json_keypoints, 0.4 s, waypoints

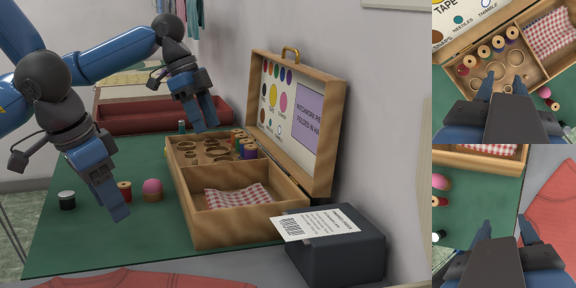R 413 -333 853, 32 12 -94, 34 -94 0, 60. L 620 -29 883, 30 -28 -91, -68 -74 0, 42. Base. Camera 453 -1056 1177, 17 94 -31, 98 -19 -3
{"right": {"points": [374.5, -347.1, 965.7, 399.5, -295.2, 853.1, 426.9, -370.6, 852.9]}, "left": {"points": [583.9, 4.1, 992.8, 599.3, -51.8, 883.2, 641.6, -6.0, 883.5]}, "base": [0.0, 0.0, 0.000]}

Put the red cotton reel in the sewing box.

{"right": {"points": [374.6, -346.9, 965.7, 399.6, -295.0, 853.1, 427.0, -370.5, 853.0]}, "left": {"points": [438.3, -83.2, 982.9, 472.0, -130.6, 873.4, 495.6, -73.0, 873.4]}, "base": [0.2, 0.0, 0.000]}
